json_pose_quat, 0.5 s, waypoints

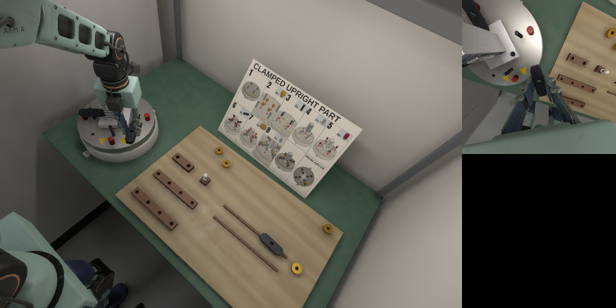R 440 201 170, 0 -1 -100, 60 -80 1, 26. Base. Camera 203 -291 821, 48 27 -83, 64 -76 12
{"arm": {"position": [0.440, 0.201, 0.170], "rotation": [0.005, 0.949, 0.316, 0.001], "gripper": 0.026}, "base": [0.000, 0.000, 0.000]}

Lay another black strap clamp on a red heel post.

{"arm": {"position": [0.416, 0.285, 0.171], "rotation": [0.001, 0.926, 0.378, 0.002], "gripper": 0.001}}
